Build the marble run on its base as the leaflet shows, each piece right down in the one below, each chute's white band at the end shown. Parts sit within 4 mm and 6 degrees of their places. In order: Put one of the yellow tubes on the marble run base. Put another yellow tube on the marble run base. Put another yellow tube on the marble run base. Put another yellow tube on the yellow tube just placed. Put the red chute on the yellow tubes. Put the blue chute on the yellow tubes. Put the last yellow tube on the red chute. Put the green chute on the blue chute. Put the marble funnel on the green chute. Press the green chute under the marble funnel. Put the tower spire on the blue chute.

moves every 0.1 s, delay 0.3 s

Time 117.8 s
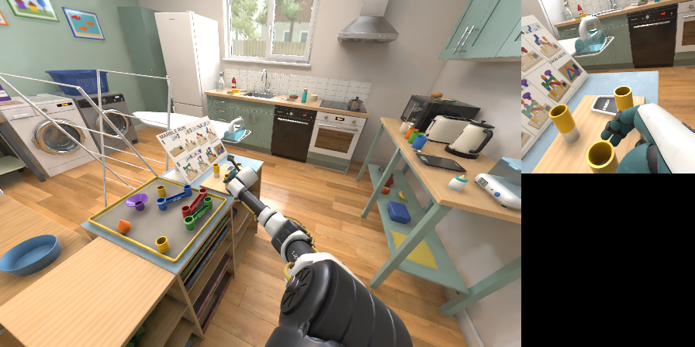C534 R462629435430567526535500594047t515516624i524578626m507578626r490540563l479539558e527608328 E443531

R479478438501485502500
R476487433500485502500
R475493430500485502500
R475497431499485502500
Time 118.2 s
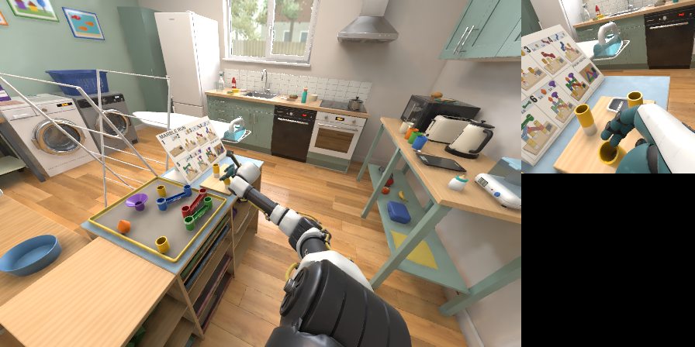C533 R456618416425565515519499598047t515516624i524578626m507578626r490540566l478539559e542604328 E443531

R475500431499485502500
R474502431500486503500
R474504431500486503500
R473506432499486502500
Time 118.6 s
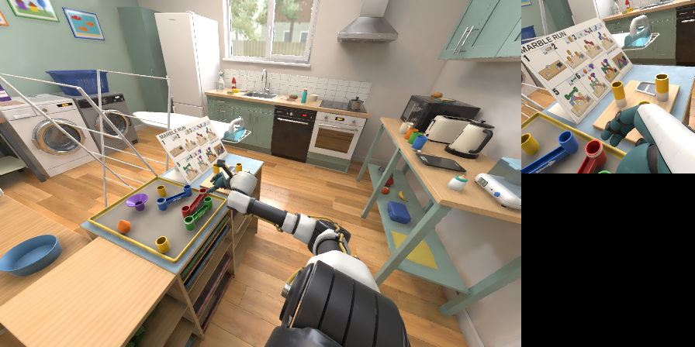C533 R448617393423563503503500600047t515516624i524578626m507578626r490540566l478539559e552603324 E443531

R474507435499485502500
R474509439499486502500
R476511447500487502500
R478512458500489502500
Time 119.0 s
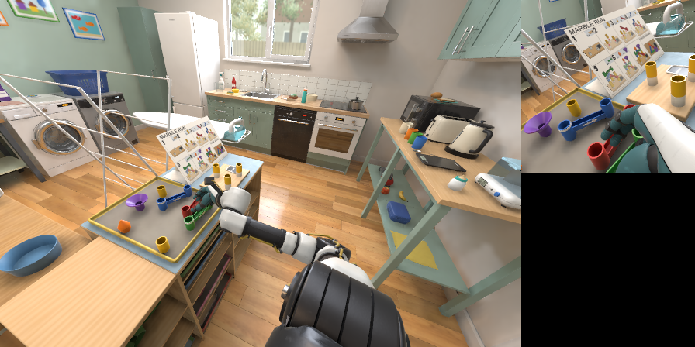C533 R437620364421560486483500599047t515516624i524578626m507578626r490540566l478539559e549616314 E443531

R482513471500490501500
R488510483500493501500
hold
R499501497
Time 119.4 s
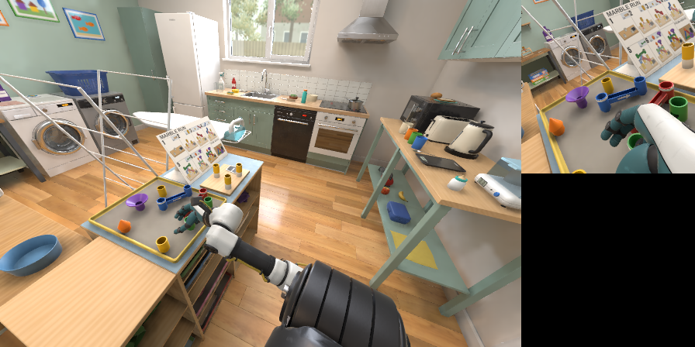C533 R430624350423559477471500596047t515516624i524578626m507578626r490540566l478539559e539628300 E443531

hold
hold
hold
hold
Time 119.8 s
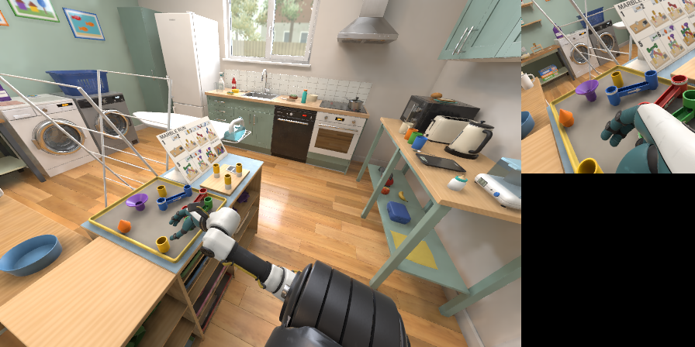C533 R428626348423559474468500595047t515516624i524578626m507578626r490540566l478539559e538629298 E443531

R499499499
hold
R499499500
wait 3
R494505497
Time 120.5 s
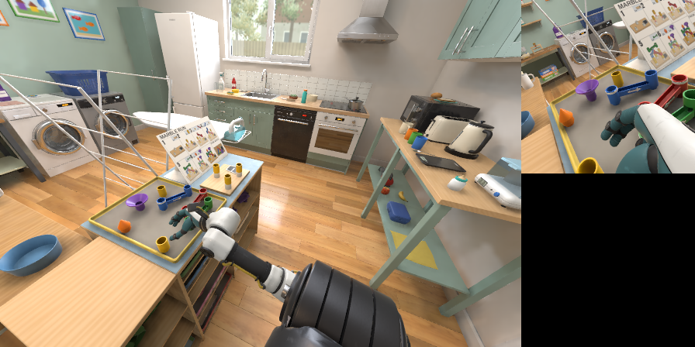C533 R428626348423559474468500595047t515516624i524578626m507578626r490540566l478539559e538629298 E443531

R488512494
R482519492
R481521492
R482522493
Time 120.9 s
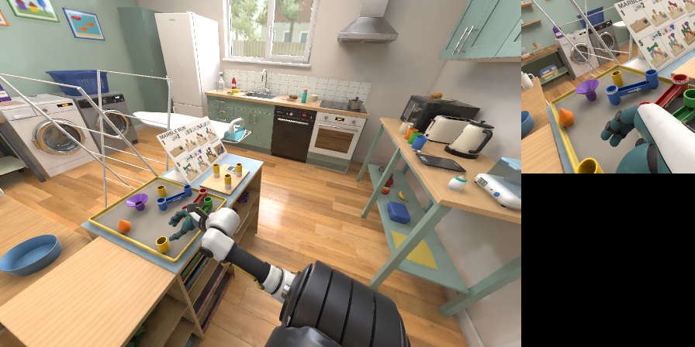C533 R426629347423558474468500595047t515516624i524578626m507578626r490540566l478539559e534631295 E443531

R485520494
R489515495
R493511496
hold
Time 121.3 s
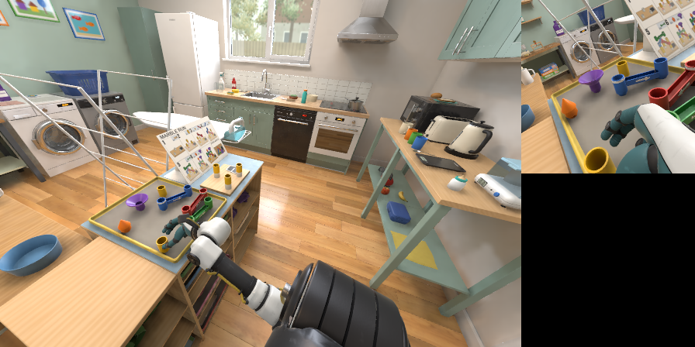C533 R420637345423559474468500595047t515516624i524578626m507578626r490540566l478539559e525635286 E443531

hold
R500498499
hold
hold
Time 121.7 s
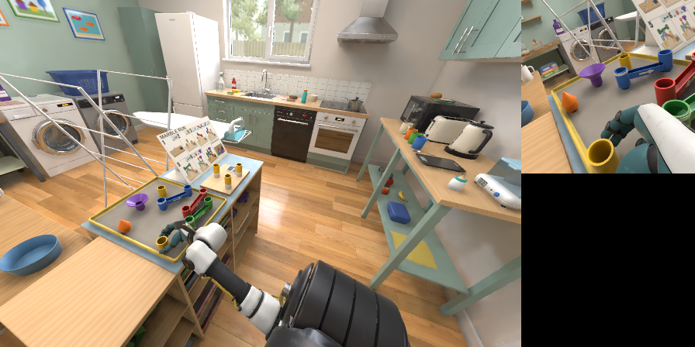C533 R418640344423559474468500595047t515516624i524578626m507578626r490540566l478539559e523636284 E443531

Rt500505500i500495500m500494500
hold
Rt500505500i500495500m500494500
Rt500504500i500494500m500494500
Rt500504500i500495500m500494500
Rt500504500i500494500m500494500
Rt500499500i500494500m500500499
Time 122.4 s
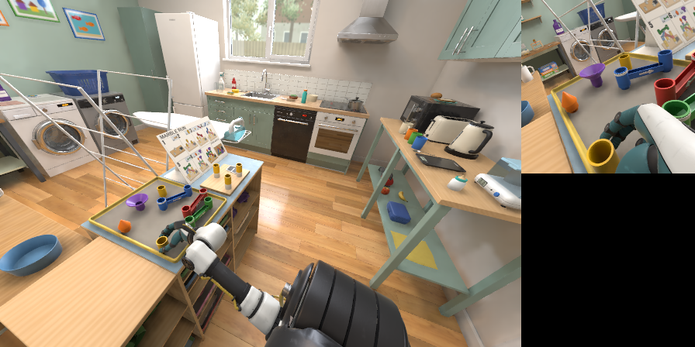C533 R418640344423559474468500595036t515521624i524572626m507572626r490540566l478539559e522636284 E443531

Rt500503500i500498500m500497499
Rt500510498i499497499m500495498r500500499l500500499
Rt501516496i499496498m499493498r500500497l501500497
Rt501517496i499494498m499493498
